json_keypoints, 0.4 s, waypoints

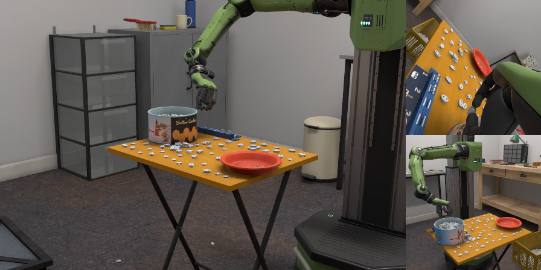R 377 -477 88, 39 5 -92, 33 93 19, 4, tips 18 33 107, 19 59 108, 7 45 65, -10 43 57. Base. Camera 1784 604 444, -77 -59 -24, -61 79 1
{"arm": {"points": [331.0, -483.4, 198.9, 373.4, -488.3, 86.1, 381.3, -466.0, 90.7], "thumb": [17.9, 32.8, 106.6], "index": [18.6, 59.0, 108.1], "middle": [6.5, 44.9, 64.6], "ring": [-10.0, 42.7, 57.4]}, "base": [0.0, 0.0, 0.000]}

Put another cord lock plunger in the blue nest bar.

{"arm": {"points": [308.6, -482.3, 182.5, 372.2, -486.3, 80.3, 376.9, -467.3, 84.5], "thumb": [17.9, 35.8, 104.6], "index": [19.3, 54.0, 105.2], "middle": [6.6, 44.8, 63.7], "ring": [-9.9, 42.6, 57.4]}}
